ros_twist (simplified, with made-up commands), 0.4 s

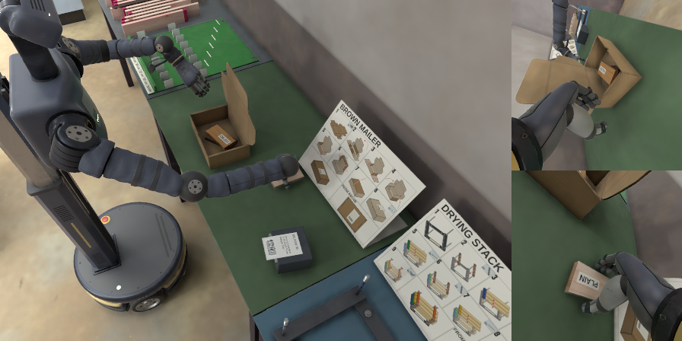R 688 -275 816, 20 -4 -98, 20 98 0, 80, tips 15 -1 125, 21 94 126, 4 95 126, -12 95 122, -27 96 107. L 516 190 929, 50 -1 -87, -5 100 -3, 37, tips 15 -21 124, 21 -72 125, 4 -73 125, -13 -73 122, -27 -75 109. Base. Camera 261 -1010 1933, 24 57 -79, 92 -39 0

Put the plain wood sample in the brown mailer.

right_twist: {linear: {x: 0.000, y: 0.000, z: 0.000}, angular: {x: 0.00, y: 0.00, z: 0.00}}
right_gripper: {position: 0.068}
right_thumb: {thumb_x: 0.000, thumb_y: 0.011, thumb_z: 0.000}
right_index: {index_x: 0.000, index_y: -0.013, index_z: 0.000}
right_middle: {middle_x: 0.000, middle_y: -0.020, middle_z: 0.000}
right_ring: {ring_x: 0.000, ring_y: -0.016, ring_z: 0.000}
right_little: {little_x: 0.000, little_y: -0.017, little_z: 0.006}
left_twist: {linear: {x: 0.000, y: 0.000, z: 0.000}, angular: {x: 0.00, y: 0.00, z: 0.00}}
left_gripper: {position: 0.037}
left_thumb: {thumb_x: 0.000, thumb_y: 0.000, thumb_z: 0.000}
left_index: {index_x: 0.000, index_y: 0.000, index_z: 0.000}
left_middle: {middle_x: 0.000, middle_y: 0.000, middle_z: 0.000}
left_ring: {ring_x: 0.000, ring_y: 0.000, ring_z: 0.000}
left_little: {little_x: 0.000, little_y: 0.000, little_z: 0.000}
cmd_vel: {linear: {x: 0.000, y: 0.000}, angular: {z: 0.000}}
